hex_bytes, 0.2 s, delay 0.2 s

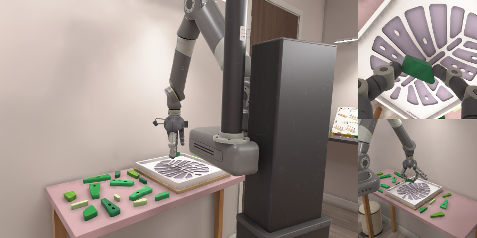R -19 291 1102, 0 100 1, 11 -1 99, 47, tips 0 -36 176, 30 124 157, 0 34 179, -30 125 157. Base. Camera 1259, 0 12 99, 100 -1 0

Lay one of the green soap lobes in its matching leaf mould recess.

71D8EB9257FC7ED9E2CA2800800800800800800800800800800800800800800800
